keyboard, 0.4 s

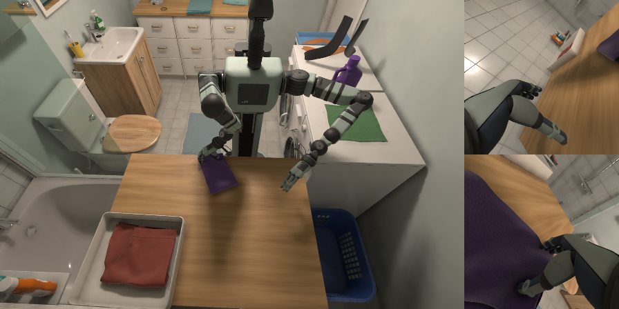R -124 977 666, -2 100 0, -98 -2 -22, 78, tips 14 -6 103, 18 80 106, 3 90 106, -10 90 102. L 250 861 463, -30 90 -31, 64 43 64, 81, tips 12 10 103, 18 -89 104, 3 -89 106, -10 -90 102. Base. Camera 1821, 0 81 58, 100 0 0

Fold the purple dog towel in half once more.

R> w5 e3 x1 index -1 -1 1 middle 1 0 -1
